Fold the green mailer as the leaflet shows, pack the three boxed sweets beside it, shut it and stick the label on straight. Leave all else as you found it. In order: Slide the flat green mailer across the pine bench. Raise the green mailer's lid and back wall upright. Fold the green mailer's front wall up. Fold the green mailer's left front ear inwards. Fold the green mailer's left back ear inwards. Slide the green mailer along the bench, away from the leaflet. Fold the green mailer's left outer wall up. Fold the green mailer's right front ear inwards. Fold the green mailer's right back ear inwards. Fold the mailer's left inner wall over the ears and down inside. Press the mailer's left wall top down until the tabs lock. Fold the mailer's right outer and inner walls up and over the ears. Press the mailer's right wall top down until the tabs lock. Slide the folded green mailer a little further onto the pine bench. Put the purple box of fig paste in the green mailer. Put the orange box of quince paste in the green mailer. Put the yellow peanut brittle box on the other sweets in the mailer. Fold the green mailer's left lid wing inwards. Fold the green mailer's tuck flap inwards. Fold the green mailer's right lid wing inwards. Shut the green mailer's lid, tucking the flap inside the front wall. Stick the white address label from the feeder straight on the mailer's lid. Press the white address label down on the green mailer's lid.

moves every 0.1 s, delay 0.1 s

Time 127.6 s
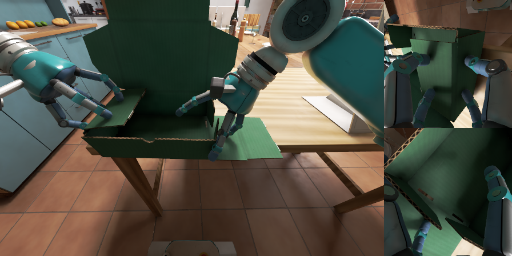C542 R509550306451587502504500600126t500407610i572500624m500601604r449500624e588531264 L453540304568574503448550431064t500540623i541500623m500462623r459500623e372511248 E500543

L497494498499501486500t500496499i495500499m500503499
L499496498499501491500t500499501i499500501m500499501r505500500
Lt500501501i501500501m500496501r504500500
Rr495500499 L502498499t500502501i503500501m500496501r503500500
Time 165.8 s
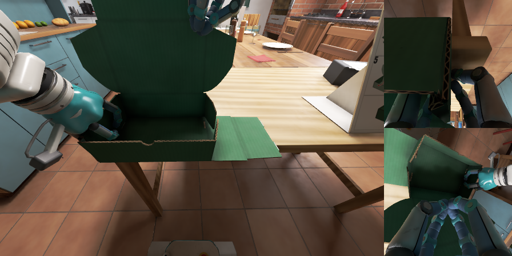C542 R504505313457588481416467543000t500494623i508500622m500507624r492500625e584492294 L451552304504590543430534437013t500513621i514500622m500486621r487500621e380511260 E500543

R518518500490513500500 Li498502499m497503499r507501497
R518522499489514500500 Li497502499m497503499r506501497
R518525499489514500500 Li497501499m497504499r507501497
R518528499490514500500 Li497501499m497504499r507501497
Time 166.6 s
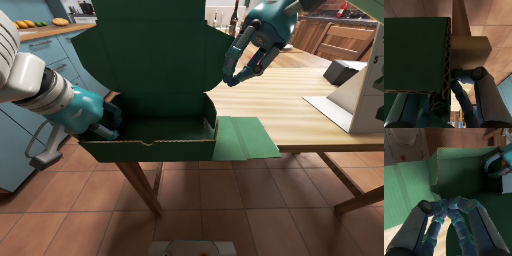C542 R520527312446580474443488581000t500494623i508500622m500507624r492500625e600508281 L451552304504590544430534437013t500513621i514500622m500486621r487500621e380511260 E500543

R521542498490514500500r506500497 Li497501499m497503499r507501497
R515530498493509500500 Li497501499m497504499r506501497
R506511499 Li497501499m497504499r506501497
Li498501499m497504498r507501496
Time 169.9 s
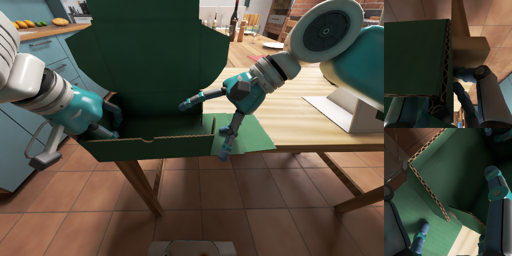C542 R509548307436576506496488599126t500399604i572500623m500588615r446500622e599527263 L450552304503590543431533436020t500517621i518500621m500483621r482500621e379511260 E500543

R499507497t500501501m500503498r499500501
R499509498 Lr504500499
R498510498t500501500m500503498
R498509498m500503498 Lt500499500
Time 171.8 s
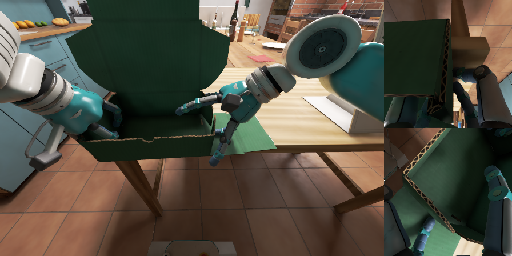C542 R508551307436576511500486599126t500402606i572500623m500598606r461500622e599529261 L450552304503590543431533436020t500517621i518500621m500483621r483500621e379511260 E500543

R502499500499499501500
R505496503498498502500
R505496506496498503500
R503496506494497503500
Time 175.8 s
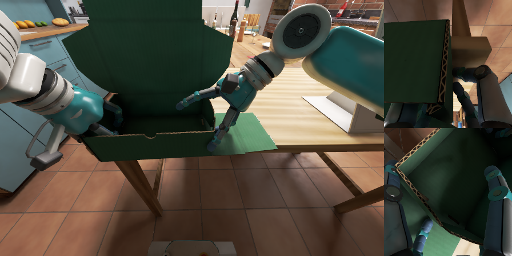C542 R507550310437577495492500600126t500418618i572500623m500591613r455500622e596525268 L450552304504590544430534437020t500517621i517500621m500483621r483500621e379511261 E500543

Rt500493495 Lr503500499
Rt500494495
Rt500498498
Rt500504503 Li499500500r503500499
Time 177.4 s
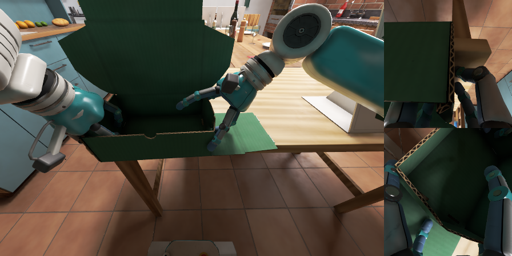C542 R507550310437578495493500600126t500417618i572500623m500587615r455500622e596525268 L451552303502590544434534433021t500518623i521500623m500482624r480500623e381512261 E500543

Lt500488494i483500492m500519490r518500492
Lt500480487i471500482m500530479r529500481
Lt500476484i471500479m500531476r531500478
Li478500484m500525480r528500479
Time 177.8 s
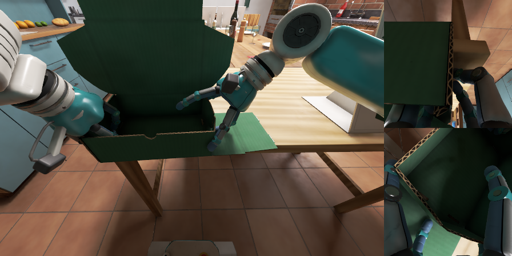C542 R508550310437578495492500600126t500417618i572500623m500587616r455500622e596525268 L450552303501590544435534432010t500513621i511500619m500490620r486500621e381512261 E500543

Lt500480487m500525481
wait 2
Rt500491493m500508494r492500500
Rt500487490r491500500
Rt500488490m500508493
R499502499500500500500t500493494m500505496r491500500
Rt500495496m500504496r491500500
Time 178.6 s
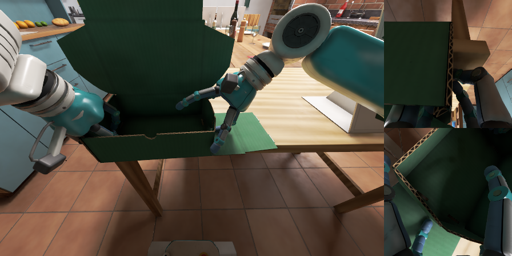C542 R507550310437578495493500600126t500406609i572500623m500594610r454500622e596525268 L451552303501590544435534432010t500513621i511500619m500490620r486500621e381512261 E500543

R500502499
Rt500498498r491500500
Li478501484m499525482r528501480
Lt500480486i478501484m499525482r528501479
Li478501484m499525482r528501479
Li478502484m499525482r528502479
Rr491500500 Li478502483m499524482r528502479
R502500499 Li478502483m499524482r528502479
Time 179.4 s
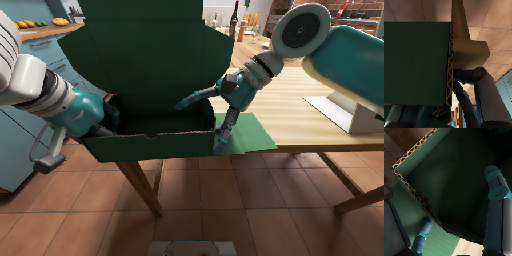C542 R507550310437578495493500600126t500402605i572500623m500598607r454500621e596525268 L451552303501590544435534432010t500513621i511500619m500490621r486500621e381512261 E500543

R512490498500500500500 Li478502483m499524482r528502479
R524480497r491500500 Lt500482488i480502486m499521485r525502482
R528474495r495500500 Lt500486491i485502490m499517489r521502486
R527475493r499500501 Lt500487492i486502491m499515491r520502488
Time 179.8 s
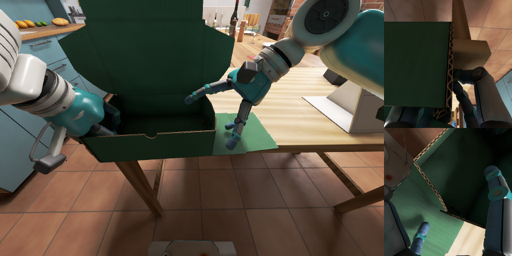C542 R514545309438578496493500600126t500402605i572500623m500598607r446500621e600523267 L451552303501590544435534432010t500513621i511500619m500490621r486500621e381512260 E500543

R516485494 Li486503491m499515491r520503488
R505495497 Li486503491m498515491r520503488
Rr501500501 Li486503491m498515491r520503488
Li486503491m498515491r520503488
Rr500500501 Li486503491m498515491r520503488
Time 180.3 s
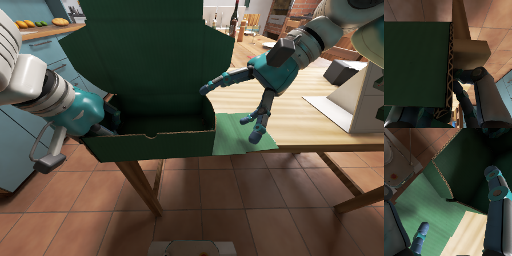C542 R520540308437578495493500600126t500402605i572500623m500598607r445500623e606521266 L451552303501590544435534432010t500514621i511500619m500489621r486500621e381512261 E500543

Rt500506505m500494505r496500501 Lt500486492i486503491m498515491r520503488
Rt500516513m500484512r491500501 Li486503491m498515491r520503488
Rt500521516m500477516r484500500 Li486503491m498515491r520503488
Rt500518512m500480512r489500500 Li486503491m498515491r520503487
Rt500512507r491500499 Li486503491m498515492r520503488
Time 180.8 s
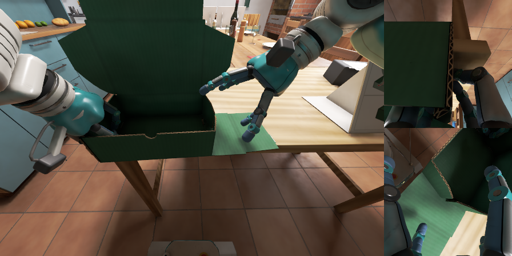C542 R520540308437578495493500600126t500415616i572500623m500586616r436500624e606521266 L451552303501590544435534432011t500514621i511500619m500489621r486500621e381512261 E500543

Li486503491m498515492r520504488
Rt500503501 Li486503491m498515492r520504488
Li485504490m498515491r520504487
R499496500501499500500t500505500i496500500m500495500r505500500 Li485504491m498514491r520504487
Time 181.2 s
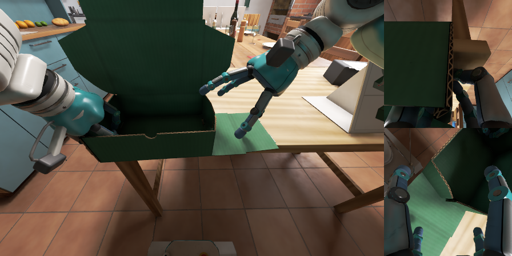C542 R520540308437578495493500600126t500427623i572500623m500573623r427500623e606521266 L451552303501590544435534432011t500514621i511500619m500489621r486500621e381512261 E500543

R495486500503495500500t500505500i495500500m500494500 Lt500485491i485504491m498514491r520504487
R490475501506491499500t500505500m500495500r505500500 Li485504490m498514491r520504487
R487470501507489499500t500504500i496500500m500495500r505500500 Li485504491m498514492r520504487
R487471501507489499500t500503500i496500500m500495500r505500500 Li485504491m498514492r520504487
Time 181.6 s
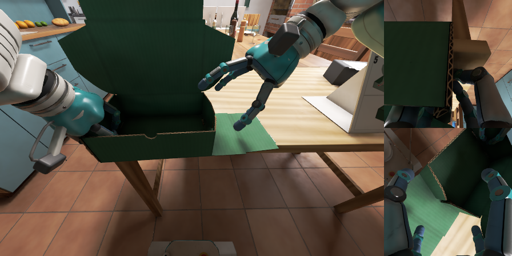C542 R518534308438578495486495599122t500432623i567500623m500567623r433500623e604518270 L451552303501590544435534432011t500514621i511500619m500489621r486500621e381512261 E500543

R489473501507489498500t500503500i496500500m500495500r505500500 Li485504491m498514492r520504487
R489474500507489499500t500503500i496500500m500495500r504500500 Li485504490m498514492r520504487
R489476500507489499500t500503500i496500500m500495500r504500500 Li485504490m498514492r520504487
R489477501507489499500t500503500i496500500m500495500r504500500 Li485504490m498514492r520504487
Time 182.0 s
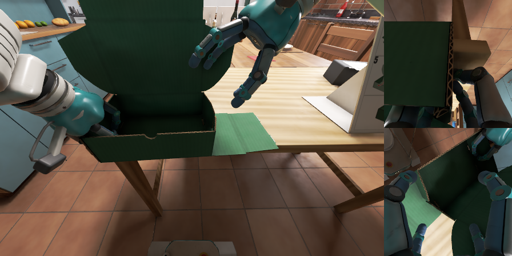C542 R512522309441580493469485594112t500437623i563500624m500562623r438500623e600511279 L451552303501590544435534432011t500514621i511500619m500489621r486500621e381512260 E500543

R489478501507489499500t500503500i496500500m500495500r504500500 Li485504490m498513492r520504487
R489479501507489499500t500503500i496500500m500495500r504500500 Li485504491m498513493r520504487
R490481500507489499500t500503500i496500500m500495500r505500500 Li485504491m498513493r520504487
R490482500508489499500t500503500i496500500m500495500r505500500 Li485504491m498513493r520504487
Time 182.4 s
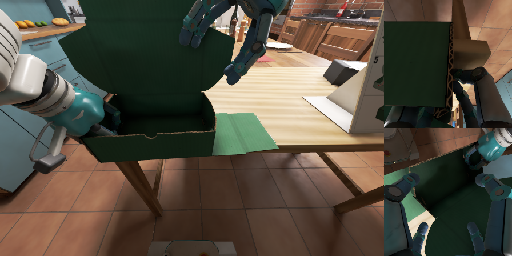C542 R507512309444582491451475584101t500441623i558500624m500555623r443500623e593503287 L451552303501590544435534432011t500514621i511500619m500489621r486500621e381512260 E500543

R490484500508489499500t500504500i496500500m500495500r505500500 Li485504491m498513493r520504487
R490485500507489499500t500504500i496500500m500495500r505500500 Li485504491m498513493r520505487
R491486500507489499500t500504500i496500500m500495500r505500500 Li485504491m497513493r520505487
R491487501507489499500t500504500i496500500m500495500r505500500 Li485505490m497513493r520505487
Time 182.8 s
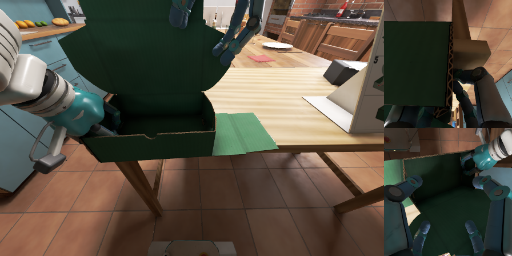C542 R503506310446584491438467571091t500445623i553500623m500550623r449500623e588497291 L451552303501590544435534432011t500514621i511500619m500489621r486500621e381512260 E500543

R490488501507489499500t500504500i496500500m500495500r505500500 Li485505490m497513493r520505487
R490490500507489499500t500504500i496500500m500495500r505500500 Li485505490m497513493r520505487
R490491500508489499500t500504500i496500500m500495500r505500500 Lt499484490i485505490m497513493r521505487
R491492500508489499500t500504500i496500500m500495500r505500500 Li485505490m497512493r521505487
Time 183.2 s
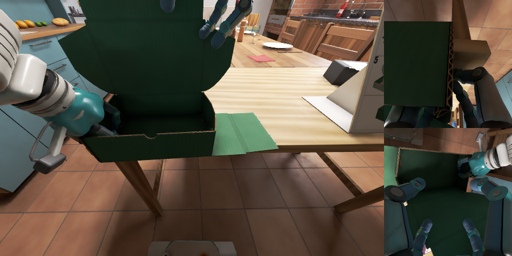C542 R499502310449585491427462558082t500450623i549500623m500545623r454500623e585493294 L451552303501590544435534432011t500514621i511500619m500489621r486500621e381512260 E500543

R490494500507489499500t500503500i495500500m500495500r505500500 Li485505490m497512493r521505486
R490495500507489499500t500504500i495500500m500495500r505500500 Li485505490m497512493r521505486
R490496501507489499500t500504500i495500500m500495500r505500500 Li485505490m497512493r521505486
R489497501507489499500t500505500i495500500m500495500r505500500 Li485505490m497512493r521505486
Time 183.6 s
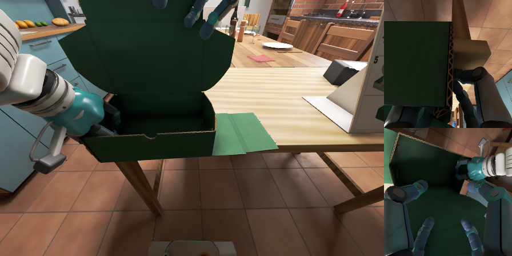C542 R495500311451587492418458540072t500454623i544500623m500539623r459500623e580489296 L451552303501590544435534432011t500513621i511500619m500489621r486500621e381512260 E500543

R489498500508489499500t500505500i495500500m500495500r505500500 Li485505490m497512493r521505486
R489500500508490499500t500505500i495500500m500495500r505500500 Li485505490m497512494r521505487
R488501501507490499500t500505500i495500500m500495500r505500500 Li485505490m497512494r521505487
R488502501507489499500t500505500i494500500m500495500r505500500 Li485505490m497512494r521505487
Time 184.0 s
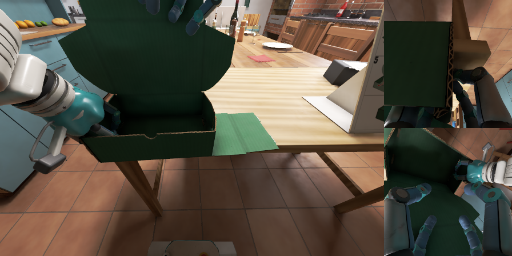C542 R490500311454589495413456521061t500460623i539500623m500534623r465500623e576486297 L451552303501590544435534432011t500513621i511500619m500489621r486500621e381512260 E500543

R488503501507489499500t500506500i494500500m500495500r505500500 Li485505490m497512494r521505487
R488504500507489499500t500506500i494500500m500495500r505500500 Li485505490m497512494r521505487
R487506500507489499500t500506500i494500500m500495500r505500500 Li485505490m497512494r521505487
R486507501508489499500t500506500i494500500m500495500r505500500 Li485505490m497512494r521505487
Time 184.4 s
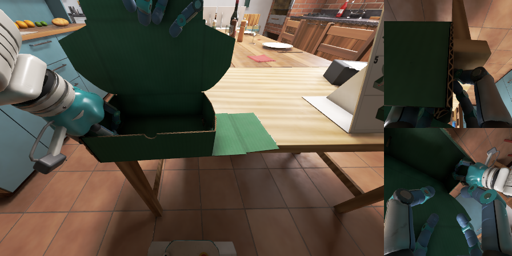C542 R484502312457590496410456498047t500467623i532500623m500528623r471500623e570484298 L451552303501590544435534432011t500513621i511500619m500489621r486500621e381512260 E500543

R486508501508489499500t500506500i494500500m500495500r505500500 Li485505490m497511494r521505487
R486509502507489499500t500506500i494500500m500495500r505500500 Li485505490m497511494r521506486
R485510502507489499500t500506500i494500500m500495500r505500500 Lt499484490i485505490m497511494r521506486
R484511501507489499500t500506500i494500500m500495500r505500500 Lt499484490i485505490m497511494r521506486
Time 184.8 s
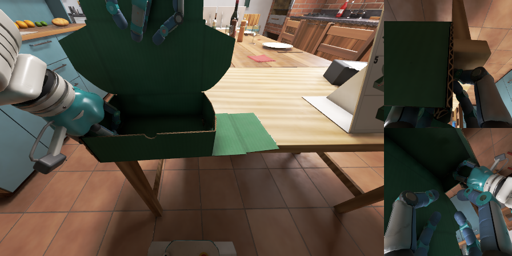C542 R478506313458591499411459481036t500474623i526500624m500523623r476500623e566484298 L451552303501590544435534432011t500513621i511500619m500489621r486500621e381512260 E500543

R483512501507490499500t500506500i494500500m500495500r505500500 Lt499484490i485506490m497511494r521506486
R483513502508490499500t500506500i494500500m500495500r506500500 Lt499484490i485506490m497511494r521506486
R482515502508489499500t500506500i494500500m500495500r506500500 Lt499484490i485506490m497511494r521506486
R482516502507489499500t500506500i494500500m500495500r506500500 Lt499484490i485506490m497511494r521506486
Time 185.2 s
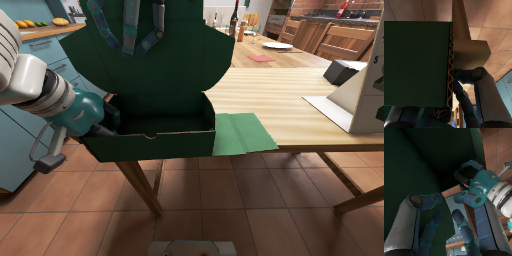C542 R471512314460591502415463462023t500481624i519500624m500517623r482500623e560484297 L451552303501590544435534432011t500513621i511500619m500489621r486500621e381512260 E500543

R480517502507489499500t500506500i494500500m500494500r506500500 Lt499484490i485506490m497511494r521506486
R479518502507489499500t500506500i493500500m500494500r506500500 Li485506489m497511494r521506486
R479519503507489499500t500506499i493500499m500494499r506500499 Li485506489m497511494r521506486
R479520503508489500500t500506499i493500499m500494499r506500499 Li485506489m497510494r521506486
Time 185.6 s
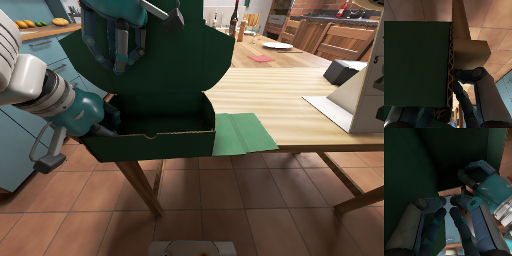C542 R462520316461592505423470444010t500488624i513500624m500512624r488500624e552485295 L451552303501590544435534432011t500513621i511500619m500489621r486500621e381512260 E500543

R477521503508489500500t500505500i493500500m500494500r506500500 Li485506490m497510494r521506486
R478522503507490499500t500505500i494500500m500495500r505500500 Li485506490m497510494r521506486
R486519502504494499500t500503500i497500499m500497499r503500499 Li485506490m497510495r521506486
R496515500t500506497i491500495m500491496r509500496 Li485506490m497510495r521506486
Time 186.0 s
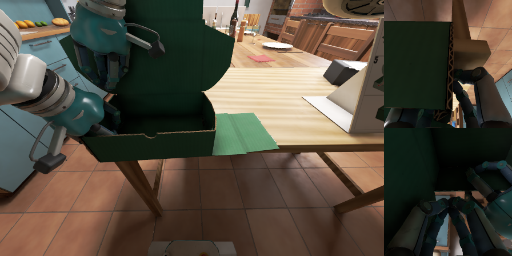C542 R452531317461592509434478428001t500493624i508500625m500508625r492500625e541487291 L451552303501590544435534432011t500513621i511500618m500489621r486500621e381512261 E500543

R501512499t500507497i490500495 Lt499483489i485506490m497510495r521506486
R500510499t500506497m500491496r509500496 Lt499483489i485506490m497510495r521506486
R500508500t500506497 Lt499481488i482506488m497514493r524506484
R500506500 Lt499479485i479506484m497517490r526506480
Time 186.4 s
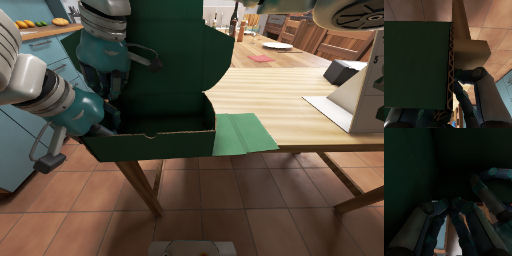C542 R452536317461592509434478428000t500494624i507500625m500507624r493500625e541490291 L451552303501590544435534432011t500513621i511500618m500489621r486500621e381512260 E500543

R500508500 Lt499480487i481506486m497515492r525506482
R500510501 Lt499480485i479506484m497517490r526506480
R500511502t500506497i493500497 Lt499478484i476505482m497520488r529505478
R501512502i494500497m500492495 Li476505482m497520488r529505478
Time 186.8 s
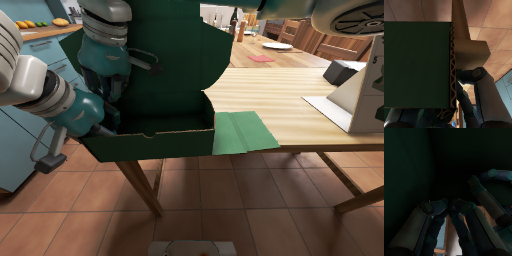C542 R451537317460591508435478427001t500493624i505500623m500507625r493500625e541490291 L450552303501590544435534432010t500513621i511500619m500489621r486500621e381512261 E500543

Rt500505496 L501498500t499478484i476505482m497519488r529505477
Ri495500498 Lt499478484i476505481m497519488r529506477
R501511503t500505497m500492496 Lt499478484i476506481m497519488r529506477
Ri496500498 Lt499478484i476506481m497519488r529506477
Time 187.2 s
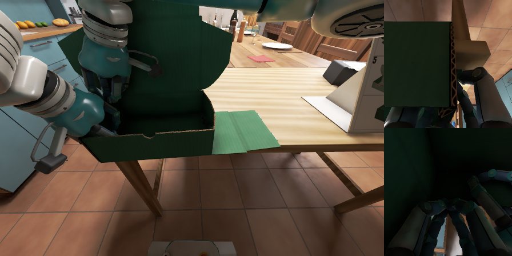C542 R451538317459591508435477427002t500493624i505500622m500508624r493500625e541491291 L450552303501590544435534432010t500513621i511500619m500489621r486500621e381512261 E500543

Lt499483489i479506484m497516491r525506482
R501511502t500505497m500493496 Lt499486492i483506489m497510495r520507487
R502512501t500504497i496500499 Lt499489494i487506492m497506498r517507490
Lt499491495i490505495m497504499r514507492
R503512501 Lt499492496i493505496m497503499r512506494
Lt499493496i494504497m498502499r510506495
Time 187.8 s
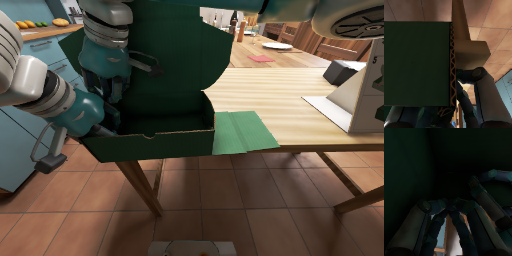C542 R451538317459591509435478427002t500492623i505500621m500508624r493500625e542491291 L450552303501590544435534432011t500513621i512500619m500489622r486500621e381512261 E500543

R502513501t500504498 Li495504498m498502499r509505495
Ri497500499 Lt499495497i498503499m498501499r508504496
Lt499494497i496503498m498502499r509504496
Rt500503498m500493497 Lt499494497i496503498m498502499r508504496
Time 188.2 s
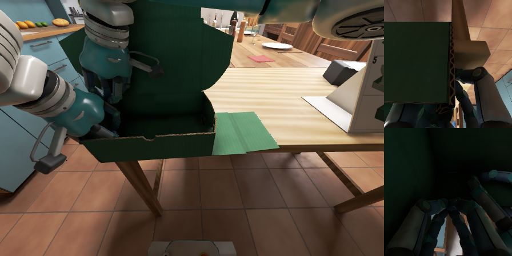C542 R451538317459591509435478427002t500492623i505500622m500508624r493500625e542491291 L450552303501590544435534432012t500514621i512500620m500488622r486500621e381512261 E500543

Lt499493496i496503498m498502499r508504496
Lt499493496i497503498m498501499r508504496
Lt499493497i497503498m498501499r508504496
R502511501 Lt499494497i497503498m499501499r507504496
R501506500i497500499 Lt499494497i497503498m499502499r507504496
R501501500t500503498m500494497 Li497503498m499502499r507504496
R500496500 Lt499494497i497503498m499502500r507504497
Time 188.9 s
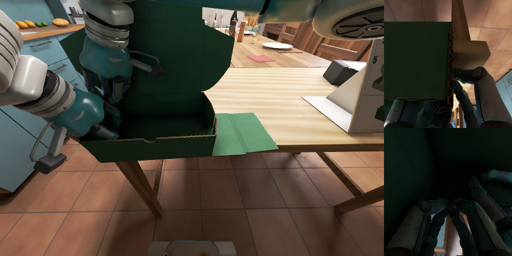C542 R452538317459591509435478427003t500492623i505500622m500508624r493500624e542491291 L451552303501590544434534432013t500514622i513500620m500487622r486500621e381512261 E500543

R501493500i497500499 Lt499495497i498502499m499501500r505504498
R502494499 Lt499497498i500502500m499500500r503503499
R503498499 Li500502500r503503499
R503503499 Li500502500r503503499
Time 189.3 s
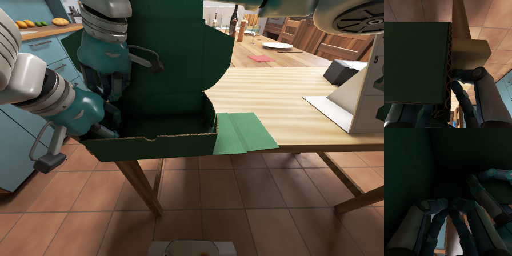C542 R452536317461591508434478428003t500492623i506500623m500508624r494500624e542490291 L451552303501590544435534432013t500514621i513500620m500487622r486500621e381512261 E500543

R501506499 Li499502500r503503499
R500507499 Li499502500r503503499
R501508500r507500496 Li499502500r503503499
R501510501 Li498501499r503503498
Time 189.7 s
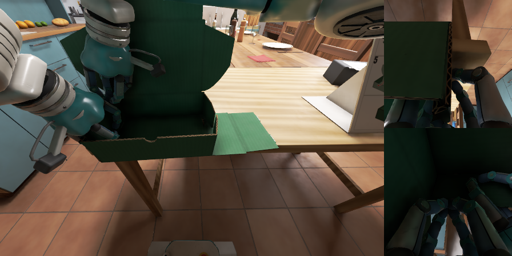C542 R453538317460591509434478428002t500492623i507500623m500507623r494500624e543491291 L451552303501590544435534432014t500514621i514500620m500486622r486500622e381512261 E500543

R501512501 Li498501499m500502499r503503498
R501512500 Lt500497499i498501499r503503499
R501512500i496500498 Li497501499r503503499
Li498501499r503503499
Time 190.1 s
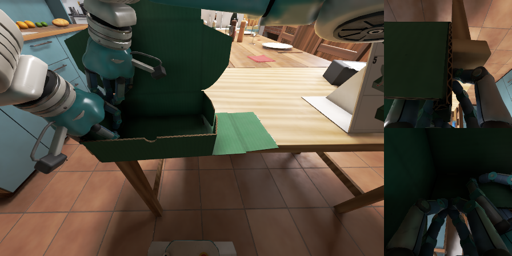C542 R453538317459591509435478428002t500492623i507500623m500507623r493500624e543492291 L451552303501590544435534432014t500514621i514500620m500486622r485500621e381512261 E500543

Ri497500498m500496498r507500497 Li498501499r503503499
R501512501 Li496501498m500503499r504503498
Lt500496498i495501497m500505498r505503498
Lt500495497i494501496m500506497r506503497
